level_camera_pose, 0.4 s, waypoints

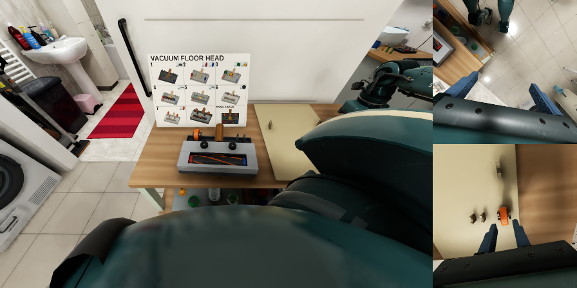R 470 370 391, 0 100 0, 100 0 10, 33. L -357 139 82, 0 100 0, -82 0 -57, 110. Base. Head -34 49. Camera 1301, 0 75 66, 100 0 0
R618592348500600500600500510033 L411535271500600500418500443110 B500500500 E500500

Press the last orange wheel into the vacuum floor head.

R617594348501600500600499508033
